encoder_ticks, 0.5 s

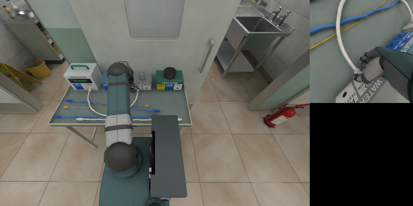R joints 82 67 68 34 -91, 111 -635 65, -57 -25 -78, 80 1 -59, 35, tips 15 22 124, 24 71 126, 6 72 125. Torso joints 763. Base. Head -90 54. Camera -60 99 885, 0 -58 -81, -100 0 0
2985,2813,2818,2435,1007,35,15,22,124,24,71,126,6,72,125,763,0,0,2048,1025,2666

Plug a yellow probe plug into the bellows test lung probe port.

2970,2697,2982,2391,1008,34,15,22,124,24,72,126,6,71,125,763,0,0,2048,1026,2667
